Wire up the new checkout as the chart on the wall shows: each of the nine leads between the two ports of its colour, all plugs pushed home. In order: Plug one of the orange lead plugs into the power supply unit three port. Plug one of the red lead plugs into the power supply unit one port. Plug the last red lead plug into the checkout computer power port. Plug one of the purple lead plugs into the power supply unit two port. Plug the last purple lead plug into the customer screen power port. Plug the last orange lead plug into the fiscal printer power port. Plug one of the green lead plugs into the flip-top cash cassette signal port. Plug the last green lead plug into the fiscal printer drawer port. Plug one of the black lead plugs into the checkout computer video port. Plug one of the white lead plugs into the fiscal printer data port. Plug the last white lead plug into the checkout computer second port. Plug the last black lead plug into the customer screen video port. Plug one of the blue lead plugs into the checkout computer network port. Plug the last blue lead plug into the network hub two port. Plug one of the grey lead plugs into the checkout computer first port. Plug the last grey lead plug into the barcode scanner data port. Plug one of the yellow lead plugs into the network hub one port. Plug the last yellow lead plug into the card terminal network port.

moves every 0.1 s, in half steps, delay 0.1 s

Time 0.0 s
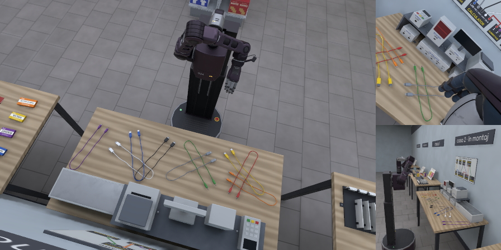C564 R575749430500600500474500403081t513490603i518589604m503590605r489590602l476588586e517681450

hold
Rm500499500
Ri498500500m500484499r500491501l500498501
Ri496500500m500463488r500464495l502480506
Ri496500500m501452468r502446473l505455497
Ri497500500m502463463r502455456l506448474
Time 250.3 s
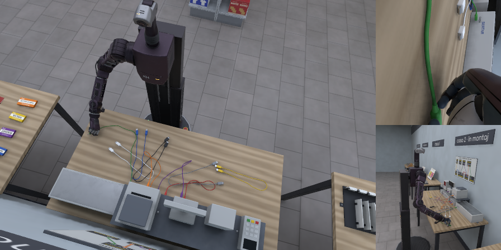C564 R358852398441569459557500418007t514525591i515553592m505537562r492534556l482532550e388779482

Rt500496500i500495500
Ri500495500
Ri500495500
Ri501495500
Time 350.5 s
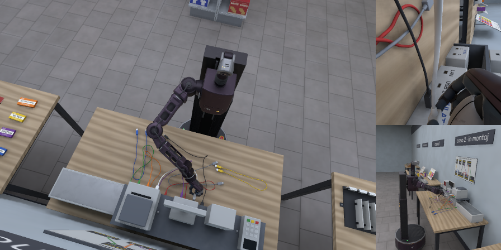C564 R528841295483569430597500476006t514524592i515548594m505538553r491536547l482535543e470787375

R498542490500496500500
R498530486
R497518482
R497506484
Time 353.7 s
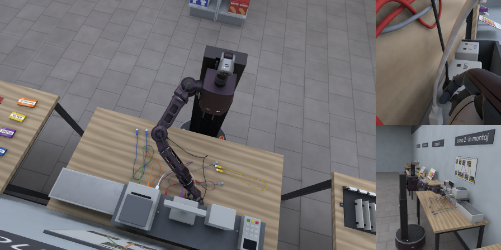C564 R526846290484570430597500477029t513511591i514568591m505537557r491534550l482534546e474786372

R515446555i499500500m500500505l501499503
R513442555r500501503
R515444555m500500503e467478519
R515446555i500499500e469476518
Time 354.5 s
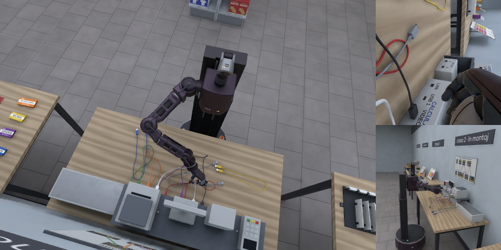C564 R531825311484569430597500477029t513511591i513568591m505537562r492535554l482533550e461780381

R508472529e492488506
R505488511e498494501
hold
hold
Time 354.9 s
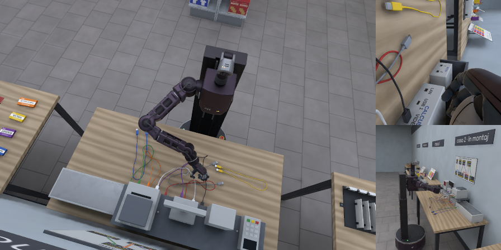C564 R532821315484569430597500477029t513511591i513568591m505537562r492534555l482533550e459778382

hold
Rt500500501i500501502
Rt501497506i499505508
Rt502490511i499513512
Rt500483512i500517511
Rt500482507i501513505
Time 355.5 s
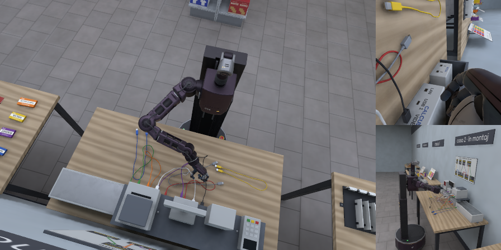C564 R532821315484569430597500477039t514505599i512577602m505537562r492534555l482533550e460778382

Rt499489502i501508500
hold
Rt499498500
hold
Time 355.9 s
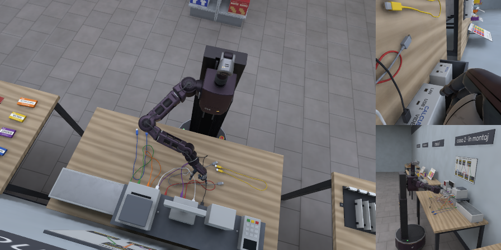C564 R532821315484569430597500477057t514491603i513585605m505537562r492534555l482533550e460778382

hold
R503496501
R503486501e498486501
R503472501e499472503
R501458502e499458503
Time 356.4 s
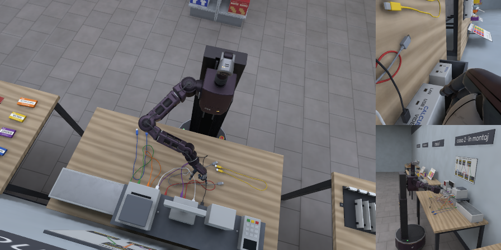C564 R532819315484569430597500478059t513490603i513585605m505537562r492534555l482533550e459776382

R501448502e498452501
R503446501e497450499
R503450501e499454498
R503456501e500458500
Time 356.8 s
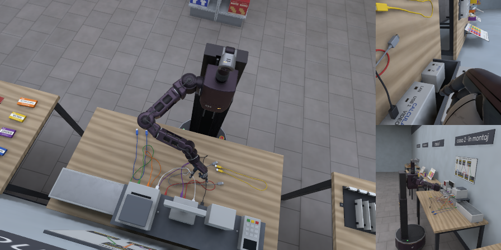C564 R532809315484569430597500477059t513490603i513585605m505537562r492534555l482533550e459766382

R503458501e501460502
R503456501e501456502
R503454501e500454500
R503458501e500456500
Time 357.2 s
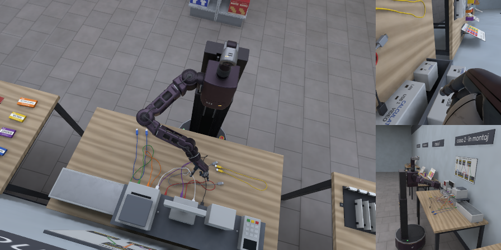C564 R532801315484569430597500477059t513490603i513585605m505537562r492534555l482533550e459757382

R503458501e498458501
R503458501e498460501
R503460501e498462501
R501464502e499464503
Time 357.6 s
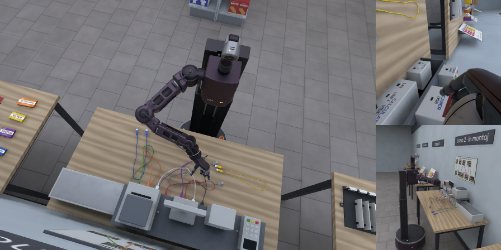C564 R532792315484569430597500478059t513490603i513585605m505537562r492534555l482533550e459749382

R501458502e499458503
R503454501e500454500
R503456501e500456500
R503462501e500460500
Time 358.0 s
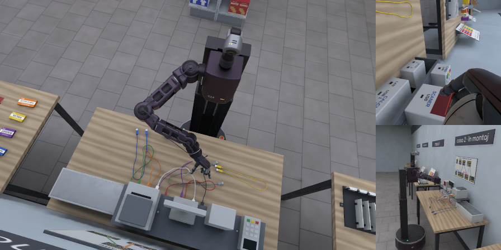C564 R532784315484569430597500477059t513490603i513585605m505537562r492534555l482533550e459741382

R503466501e501464502
R503476501e501474502
hold
hold
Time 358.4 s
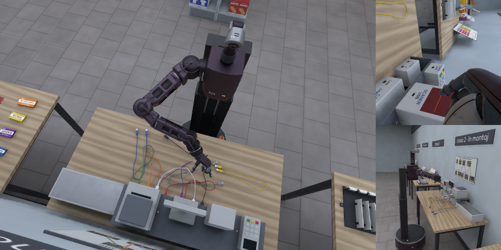C564 R532778315484569430597500477059t513490603i513585605m505537562r492534555l482533550e460736382

hold
hold
hold
hold
B500506500
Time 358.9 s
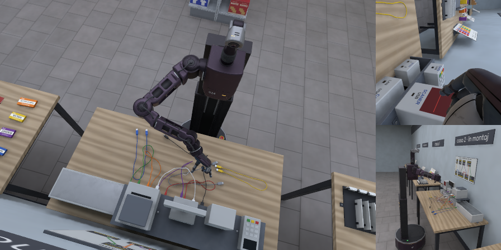C564 R532778315484569430597500477059t513490603i513585605m505537562r492534555l482533550e459736382

B501518500
B501531500
B502543499
B502552499
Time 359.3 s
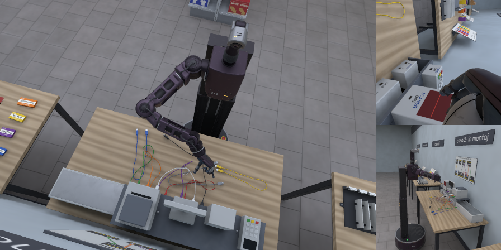C564 R540778313484569430597499478059t513490603i513585605m505537562r492534555l482533550e472736378

B502559499
B502562500
B502562499
B502560499
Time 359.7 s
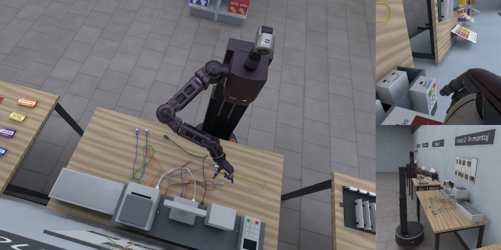C564 R566778306484569430597500477059t513490603i513585605m505537562r492534555l482533550e496736372

B502554499
B502545500
B502534500
B501521500
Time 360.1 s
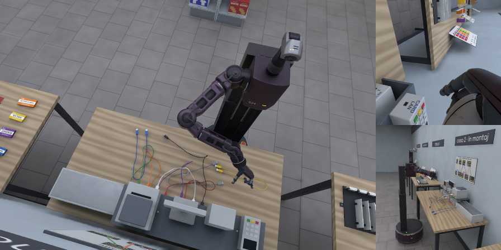C564 R587778300483569430597500477059t513490603i513585605m505537562r492534555l482533550e515736368

B500509500
hold
hold
hold
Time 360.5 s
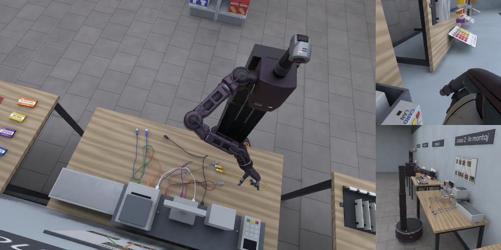C564 R590778299484569430597500477059t513490603i513585605m505537562r492534555l482533550e517736367

hold
hold
hold
R480510524500508500500
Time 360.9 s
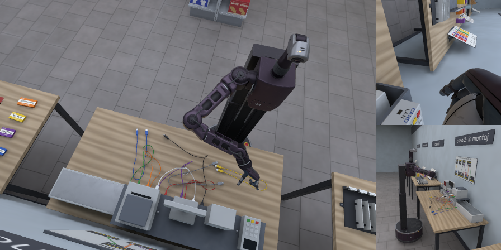C564 R590778299484569430597500477059t513490603i513585605m505537562r492534555l482533550e517736367

R458524549500516500500
R438536573500528500500
R428540581497536499500
R424544587497542499500
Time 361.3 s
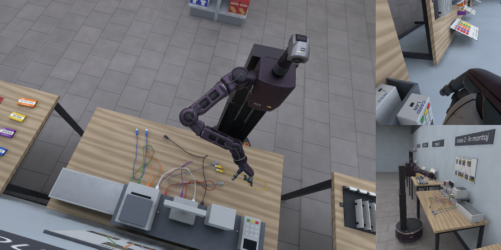C564 R580784309475570433593499464059t513490603i513585605m505537562r492534555l482533550e510743380

R425544585498544501500
R428542581498548501500
R429542578498552501500e486526569
R430540576498554501500e491522560
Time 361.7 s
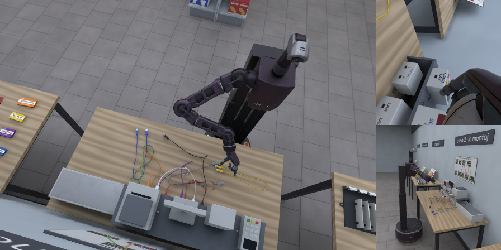C564 R562793329453569445575498434059t513490603i513585605m505537562r492534555l482533550e506750396

R433540572498552501500e494518553
R446534561498544501500
R459526546500534500500
R466522537501530502500e508528544
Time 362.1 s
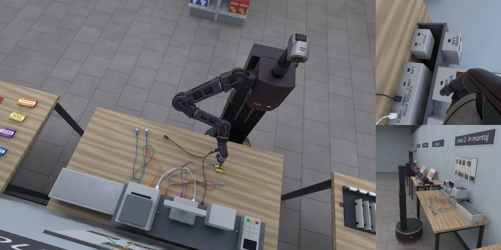C564 R551799340440568459554496416059t513490603i513585605m505537562r492534555l482533550e505753405

R468522536501530502500e522552576
R465522539498530501500e535566602
R458522544498534501500e542564608
R455524548499536503500e550554600
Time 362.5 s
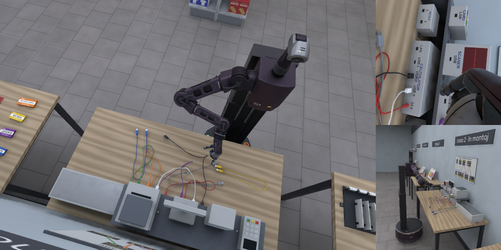C564 R543803348433569472535496406059t513490603i513585605m505537562r492534555l482533550e511764423

R448530555499542503500e561550602
R437536562499550503500e570544602
R432540569499554503500e571536594
R431542571499554503500e572528580
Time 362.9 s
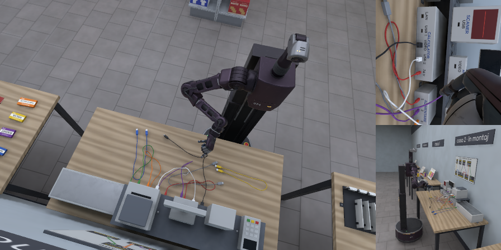C564 R531809360427568493505496400059t513490603i513585605m505537562r492534555l482533550e523772442

R429542572499554503500e575526572
R427542573499554503500e585526566
R425542574499552503500e591526554
R424544576497550503500e596528541
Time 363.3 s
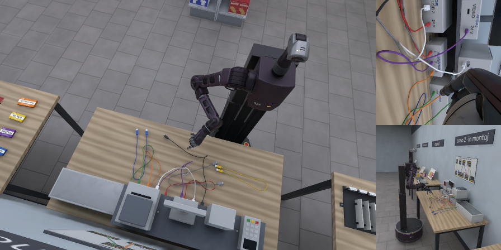C564 R516818376429567519469495405059t513490603i513585605m505537562r492534555l482533550e539777455

R424550576499546503500e602534524
R424558576499544503500e590534507
R432568569498538501500e555524491
R441574556498532501500
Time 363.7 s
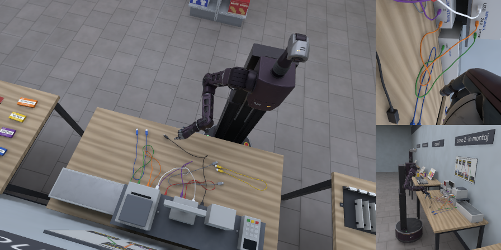C564 R501828393437566541441494420059t513490603i513585605m505537562r492534555l482533550e555782458

R457570541498522501500
R472558525500512500500
R487534510
hold
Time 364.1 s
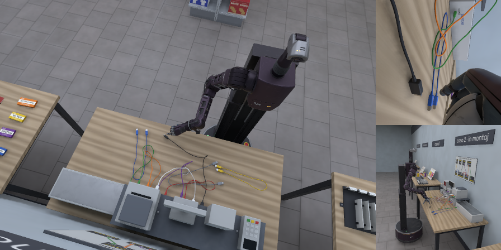C564 R492840402443566549431493428059t513490603i513585605m505537562r492534555l482533550e556784455

hold
hold
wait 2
R502502495
R501502493
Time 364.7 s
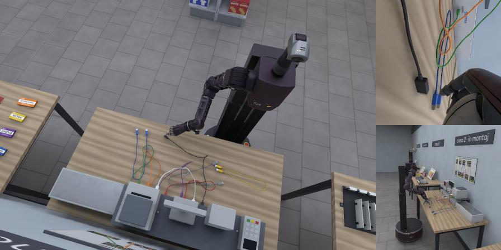C564 R492841402443566548431493428059t513490603i513585605m505537562r492534555l482533550e556785454

hold
R501498497
hold
hold
hold
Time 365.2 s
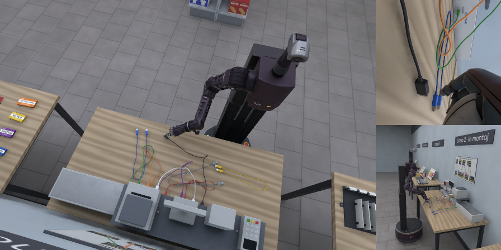C564 R492841401443566548431493428059t513490603i513585605m505537562r492534555l482533550e556785454

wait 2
R490508502498492501500
R482516503498482501500
R484524503500480500500
R494526501499482498500
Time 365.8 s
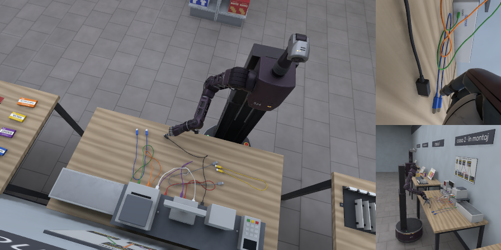C564 R489843402439567544436492423059t513490603i513585605m505537562r492534555l482533550e553783456

R500518500
R502506499500496500500
hold
hold
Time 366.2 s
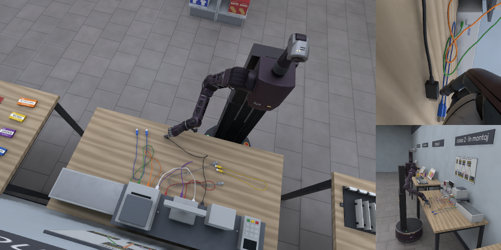C564 R489847402437567540441493420059t513490603i513585605m505537562r492534555l482533550e553783456

hold
hold
R502498499
hold
R501500502
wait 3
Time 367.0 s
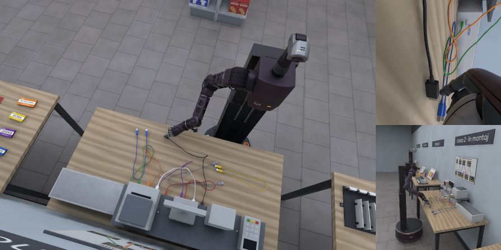C564 R489847402437567540441493420059t513490603i513585605m505537562r492534555l482533550e553783456

hold
R501500497
R501502497
R501504497
R502506499
R502506499
R502506499
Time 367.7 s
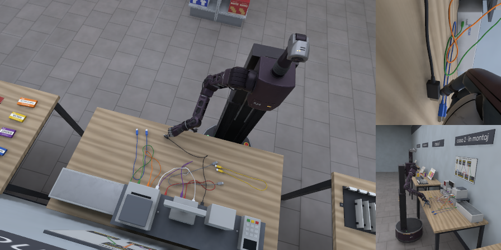C564 R489848402437567540441492420059t513490603i512586605m505537562r492534555l482533550e553783456

R502508499i501504499
R501500497i502505499
hold
Ri503503499
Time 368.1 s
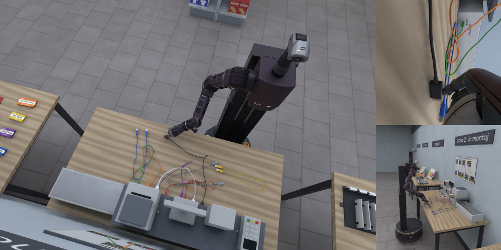C564 R489848402437567540441492420061t513490603i511589604m505537562r492534555l482533550e553783456

hold
R502500499i503502500
hold
hold
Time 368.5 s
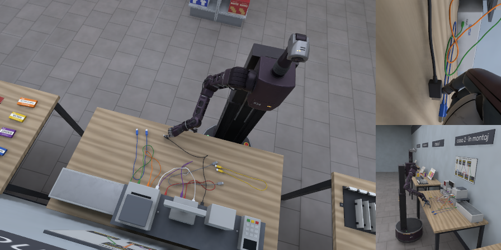C564 R489848402437567540441492420061t513490603i513590603m505537562r492534555l482533550e553783456

R502500499502498499500
R501500497
R498502494i502499501
R496502491i502498501
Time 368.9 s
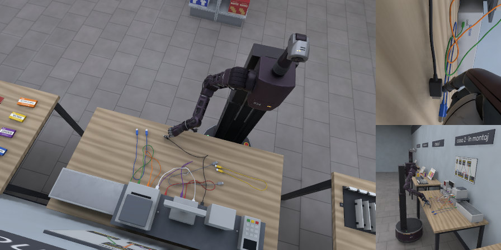C564 R489848402437567539442493419062t513490603i513592603m505537562r492534555l482533550e553783456

R495502489
R495502489i501497501
R495504489
R495506489
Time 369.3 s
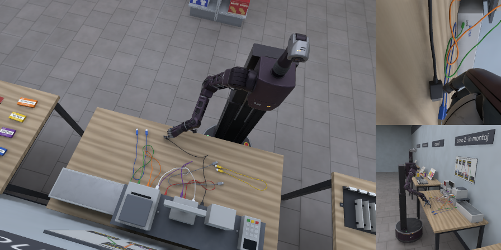C564 R488848400437567539442493419061t513490603i513589604m505537562r492534555l482533550e552784454

R495508489
R496508491i502500500
R497508493
R498508494
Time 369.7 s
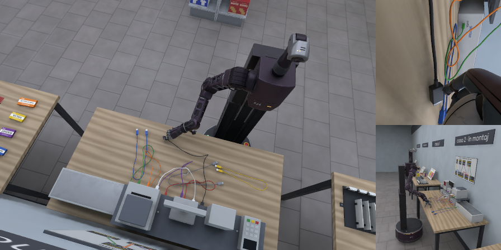C564 R486849398437567539442492419060t513490603i512588604m505537562r492534555l482533550e551785452

R498506496i503501500
hold
Ri500503499
hold
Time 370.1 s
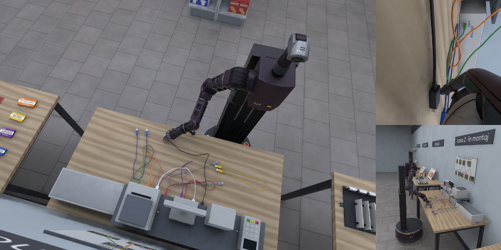C564 R486850398437567540442493419060t513490603i515587605m505537562r492534555l482533550e551785451

Ri498502499
hold
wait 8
R502486499t500508501i500492499
R501474497502502499500t500511496i500488493
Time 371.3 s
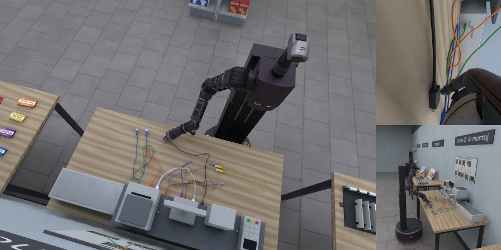C564 R486849398437567540442493419058t513491604i513586605m505537562r492534555l482533550e551785451

R499466494503504497500t500512494i500487491
R495468489502508495500t500512488i500489487
R489476481504512494500t500512489i500490492
R485484471504512494500t501512492i501490495
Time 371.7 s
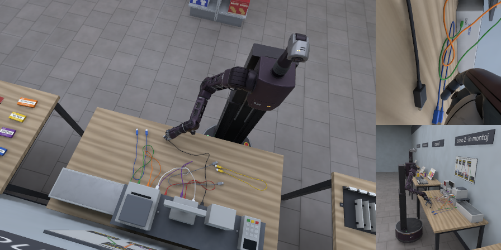C564 R485843396441568544438496422032t513508594i513568593m505537562r492534555l482533550e549784451

R484492468504510494500t500505499i500499500
R485494471502508495500t501511497i502489496m500500498r500500499l500500498
R492496482501506497500t500502499i501497499m500499500r500500501l501500500
Rt501510496i502489496m500500498r500500499l500500498
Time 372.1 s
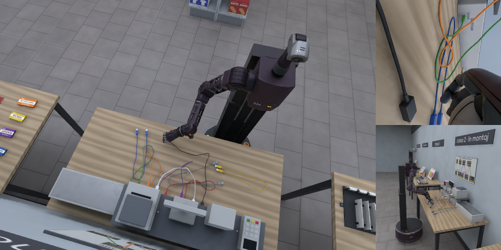C564 R482842391446569548433500426017t514518590i514559590m505537561r492534555l482533549e546786445

Rt500499500i499503502m500500501r500500501l500500501
R502500499t500501500i500497500m500500499r500500499l500500499
Rt500496501i499506502m500500501r500500501l500500501
hold
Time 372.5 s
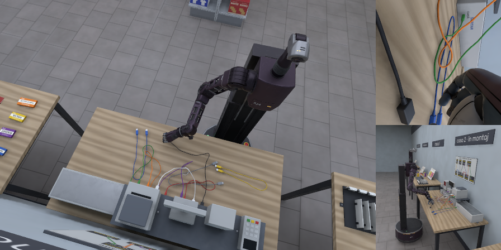C564 R482842391447569548433500426015t514519590i514558590m505537561r492534555l482533549e546786445

hold
hold
hold
R502524499502502499500
R502548499502504499500
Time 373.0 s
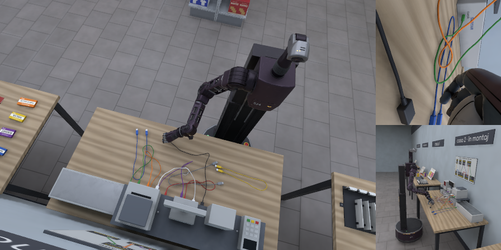C564 R482842391447569548433500426020t514517590i514562591m505537562r492534556l482533550e546786444

R501556497500504500500
R503546497
R504526498
R503510501499500498500
